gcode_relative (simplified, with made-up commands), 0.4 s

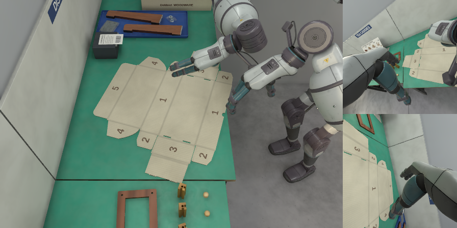R 745 -137 1026, 23 -60 -76, 97 18 15, 119, tips 21 -14 152, 30 130 154, 6 130 155. L 659 128 1098, 0 0 -100, -100 0 0, 119, tips 22 14 152, 30 -130 154, 6 -130 154. Base. Camera 1094 569 1790, -21 -56 -80, -93 36 0

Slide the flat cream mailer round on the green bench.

M100 (base) -4.5 -1.0 -2.4
